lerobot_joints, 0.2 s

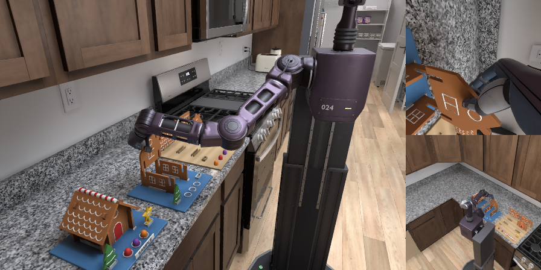R joints 56 25 80 69 -89 -68 -13, 215 -658 1085, -68 11 -73, 1 -99 -15, 3, tips 13 31 105, 17 48 106, 4 46 105, -11 42 102, -23 42 92. Torso joints 845. Base. Camera 1054 -219 1544, -88 -23 -41, -24 97 -1
{"j1.pos": 56.4, "j2.pos": 25.4, "j3.pos": 80.3, "j4.pos": 69.3, "j5.pos": -88.8, "j6.pos": -68.0, "j7.pos": -12.6, "grip.pos": 3, "thumb_x.pos": 13.1, "thumb_y.pos": 31.3, "thumb_z.pos": 104.7, "index_x.pos": 17.2, "index_y.pos": 47.6, "index_z.pos": 105.6, "middle_x.pos": 3.9, "middle_y.pos": 45.5, "middle_z.pos": 105.0, "ring_x.pos": -10.7, "ring_y.pos": 41.6, "ring_z.pos": 101.9, "little_x.pos": -23.4, "little_y.pos": 42.1, "little_z.pos": 92.1, "t1.pos": 845.0, "forward.pos": 0.0, "left.pos": 0.0, "turn_left.pos": 0.0}

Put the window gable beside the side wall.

{"j1.pos": 55.9, "j2.pos": 25.4, "j3.pos": 80.6, "j4.pos": 68.7, "j5.pos": -88.6, "j6.pos": -67.8, "j7.pos": -12.0, "grip.pos": 0, "thumb_x.pos": 11.1, "thumb_y.pos": 43.3, "thumb_z.pos": 99.7, "index_x.pos": 17.1, "index_y.pos": 40.4, "index_z.pos": 103.3, "middle_x.pos": 3.5, "middle_y.pos": 44.1, "middle_z.pos": 104.4, "ring_x.pos": -10.0, "ring_y.pos": 38.7, "ring_z.pos": 100.5, "little_x.pos": -23.3, "little_y.pos": 42.9, "little_z.pos": 92.1, "t1.pos": 845.1, "forward.pos": 0.1, "left.pos": 0.0, "turn_left.pos": 0.0}
